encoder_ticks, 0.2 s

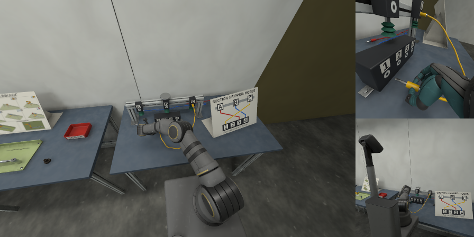R joints -16 76 34 64 94 -73 0, 577 205 32, 53 8 -84, -1 -99 -10, 4, tips 14 25 91, 15 46 92, 6 38 53. Torso joints 592. Base. Head -9 49. Camera 17 148 782, 65 -10 -75, -15 -99 0
1861,2918,2437,2775,3113,1216,2046,4,14,25,91,15,46,92,6,38,53,592,0,0,2048,1950,2602

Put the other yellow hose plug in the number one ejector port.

1851,2934,2422,2743,3092,1229,2060,0,14,28,89,17,39,88,6,38,53,592,0,0,2048,1950,2602
